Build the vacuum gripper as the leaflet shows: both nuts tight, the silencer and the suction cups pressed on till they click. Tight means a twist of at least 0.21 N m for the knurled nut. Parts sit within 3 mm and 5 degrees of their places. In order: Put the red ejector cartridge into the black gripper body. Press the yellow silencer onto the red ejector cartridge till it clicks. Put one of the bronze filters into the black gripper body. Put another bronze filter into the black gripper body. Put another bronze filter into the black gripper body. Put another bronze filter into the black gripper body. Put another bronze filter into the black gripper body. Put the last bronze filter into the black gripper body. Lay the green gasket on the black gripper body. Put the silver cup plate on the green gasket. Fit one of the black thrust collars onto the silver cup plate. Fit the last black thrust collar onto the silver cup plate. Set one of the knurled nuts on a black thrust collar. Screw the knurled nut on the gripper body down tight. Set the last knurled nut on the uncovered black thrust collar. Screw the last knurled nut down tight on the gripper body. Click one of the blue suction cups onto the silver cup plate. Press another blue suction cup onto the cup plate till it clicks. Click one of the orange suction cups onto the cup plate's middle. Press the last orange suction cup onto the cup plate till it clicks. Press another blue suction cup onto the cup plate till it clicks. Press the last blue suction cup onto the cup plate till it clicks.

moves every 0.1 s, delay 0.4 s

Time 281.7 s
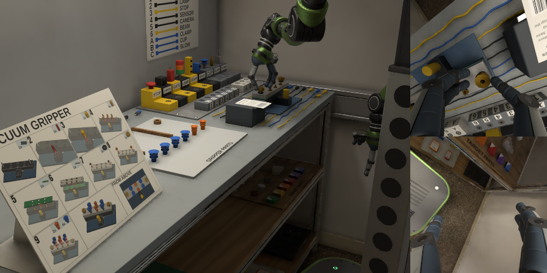C520 R654678678485587548495451587126t500425646i512574647m488574647e687550627 L558616712507600504411508454036t500530646i512477646m488477646e581548632

L518500501t500494499
L519500495t500493499
L518500487t500494499
L516500480t500496499
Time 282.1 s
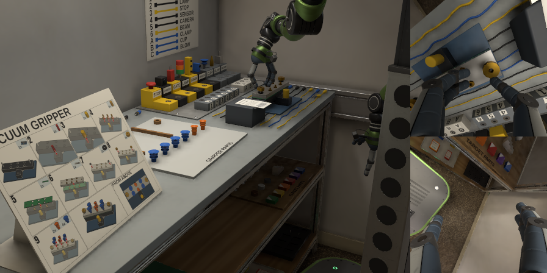C520 R654678679485587547495451587126t500425646i512574647m488574647e687550627 L559616718507600504411508455035t500529646i512477646m488477646e580544639

L508500477
L502500477t500501500
L495500481t500503500
L489500484t500505501
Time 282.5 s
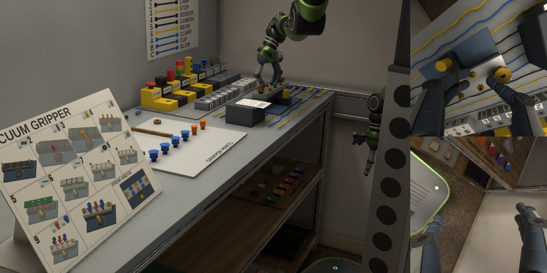C520 R654678679485587547495451587126t500425646i512574647m488574647e687550627 L565616718507600504411508455027t500521645i512477646m488477646e583544639

L485500490
L482500496t500505501
L481500503t500506501
L482500510t500506502
